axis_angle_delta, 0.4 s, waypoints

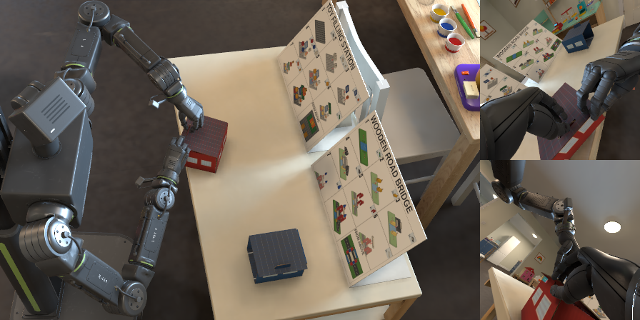R 357 228 98, 21 86 -47, 20 43 88, 8, tips 11 28 104, 20 46 103, 4 52 105, -9 34 51, -19 34 46. L 386 273 121, -5 -2 -100, -93 37 4, 5, tips 13 -31 105, 18 -48 105, 3 -49 106, -11 -48 102, -23 -51 91. Base. Camera 437 -871 1680, 6 55 -83, 100 0 7

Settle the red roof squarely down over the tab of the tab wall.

right position: 0.0 0.0 0.0; gripper: 0.8; thumb: 0.0 0.0 0.0; index: 0.1 0.0 0.0; middle: 0.0 -0.1 -0.1; ring: 0.0 0.0 0.0; little: 0.0 0.0 0.0
left position: -0.1 0.0 0.0; rotation: -0.03 0.01 1.00 2.2; gripper: 0.0; thumb: 0.0 -1.0 -0.3; index: 0.0 0.8 -0.2; middle: 0.0 0.6 -0.2; ring: 0.0 0.5 0.0; little: 0.0 0.7 0.0
base: 0.0 0.0 0.0
